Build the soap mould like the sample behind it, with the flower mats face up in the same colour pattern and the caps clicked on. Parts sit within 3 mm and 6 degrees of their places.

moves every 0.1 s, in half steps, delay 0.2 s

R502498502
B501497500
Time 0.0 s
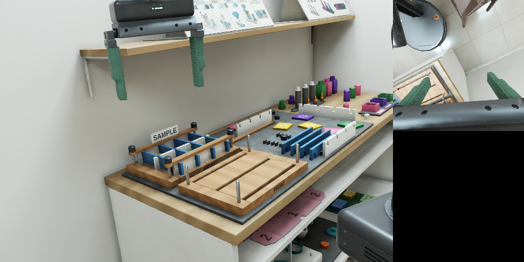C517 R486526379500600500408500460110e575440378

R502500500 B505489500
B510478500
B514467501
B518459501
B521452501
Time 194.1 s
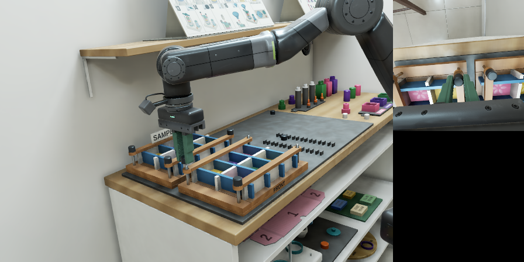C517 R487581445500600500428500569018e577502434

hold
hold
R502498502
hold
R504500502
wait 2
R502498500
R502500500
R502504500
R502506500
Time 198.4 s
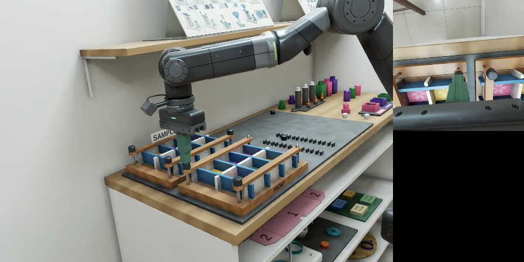C517 R487582446499600500428499569000e577502434

R502512500
R502496500
R508486507
R517480517500500502540
R537478537500498502500
R556478555
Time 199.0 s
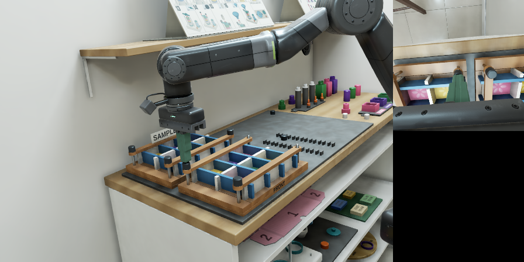C517 R488580447500600500428500569000e578501435

R567478567500496500500
R570480576500496500500
R570482580500496500500
R570486582500496500500
R570492582500496498500
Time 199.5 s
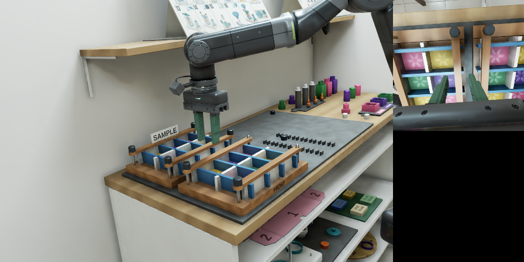C517 R506575466500600500426500567040e592491443

R570496584500496498500
R565502585502496500500
R563508585502496500500
R562514585500494500500
R559522587
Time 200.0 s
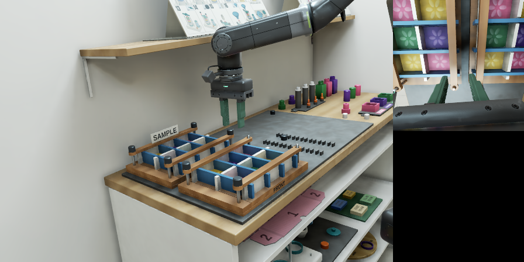C517 R524575490500600500423500564040e603486451

R557528587502496500500
R556532585502496498500
R553532586500496498500
R551532588500494500500
R549528592
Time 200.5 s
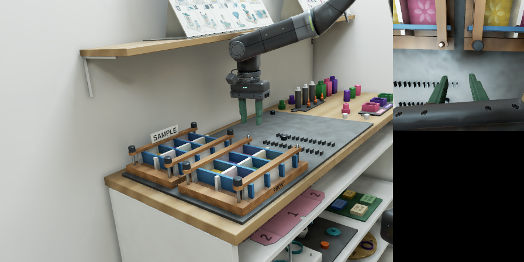C517 R539583514500600499420500560040e605487461

R549522592502496500500
R547520594502496500500
R545516596502496500500
R542514598500494500500
R540510597500494500500
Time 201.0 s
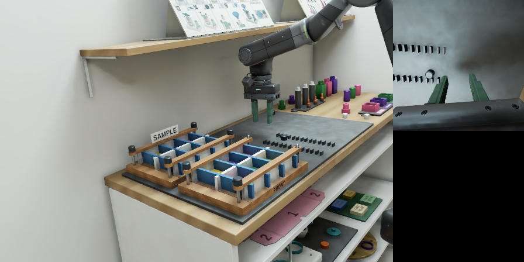C517 R552590540500600500418500557040e605492475

R538508597502496500500
R536506597502496500500
R534504601502496500500
R534504601500496500500
R532502601500496500500
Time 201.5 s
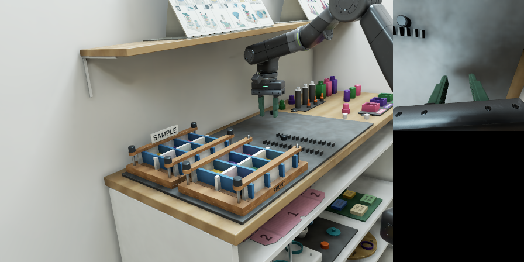C517 R562592568500600500415500553040e604501492

R530500601502496500500
R530500599502496500500
R529498595
R522498580500498500500
R517498560500496500500
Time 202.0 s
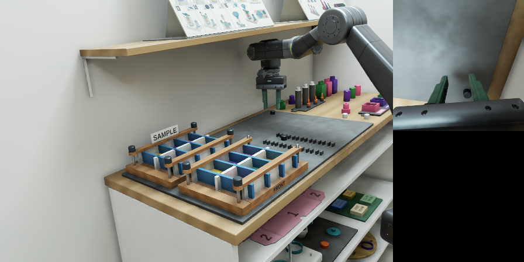C517 R570593596500600500413500550040e604518511

R511498537
R506498521
hold
hold
R500498498
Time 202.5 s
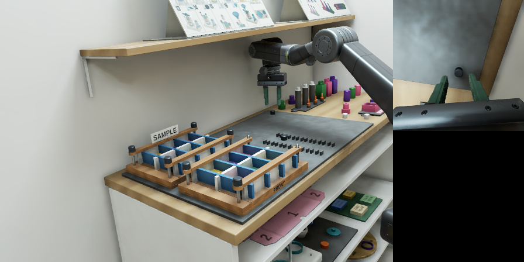C517 R573593606500600499412500548040e603528519

hold
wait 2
R500498496
hold
hold
R500498498
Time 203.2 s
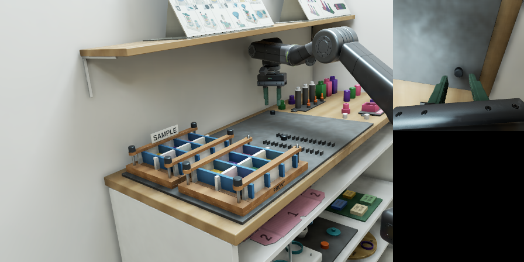C517 R573593606500600499412500548040e603528519

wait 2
R500512498
R500524498
R500532498
R502532498
R502526498
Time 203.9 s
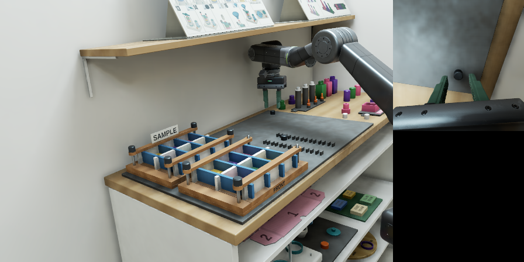C517 R572597606500600499412500548040e603529519

R500516498
hold
hold
R502498498502500500460
hold
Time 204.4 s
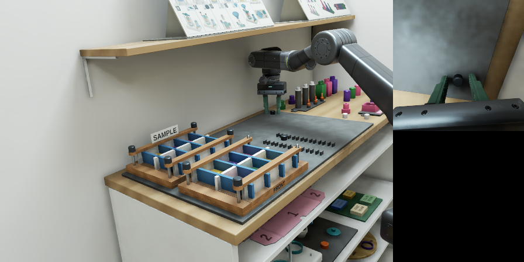C517 R572601606500600499412500548040e603529519

R502498498500500500500
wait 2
R500498498
hold
R500490494
R499482484
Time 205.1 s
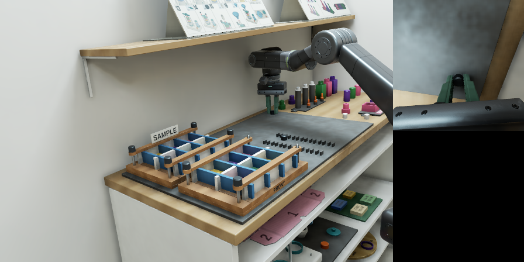C517 R572602606500600500412500548019e603529519

R497478460
R495478433
R493474411
R492476397
R492478393
